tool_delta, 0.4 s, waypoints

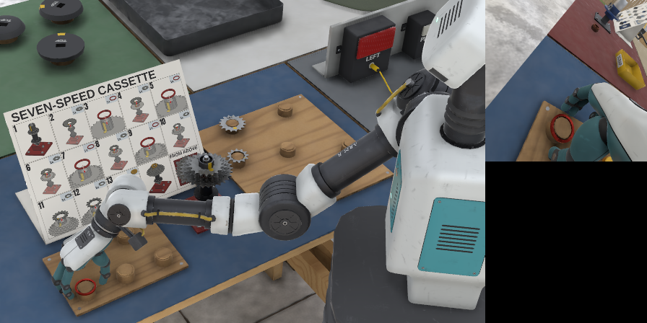R -280 1269 1089, -2 100 -1, -88 -2 -47, 56, tips 15 11 124, 23 82 125, 6 82 125, -10 40 66, -21 39 60. Base. Camera 1296, 2 65 76, 100 -3 0

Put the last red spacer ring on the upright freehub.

R500500500500500500491t500506500i500496500m500496500r500500499l500500499 B500500500
